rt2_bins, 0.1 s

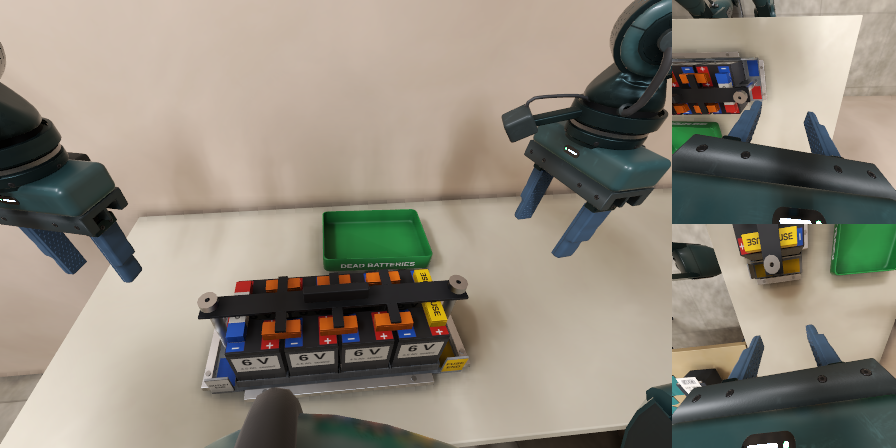R 338 -319 232, -1 0 -100, 100 1 -1, 60. L 368 203 233, 0 1 -100, 33 94 0, 60. Base. Head -10 42. Camera 112 -15 486, 73 -13 -67, -17 -98 0

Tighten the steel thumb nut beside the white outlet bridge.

1 128 128 128 128 128 128 116 128 128 128 128 128 128 116 128 128 128 128 128
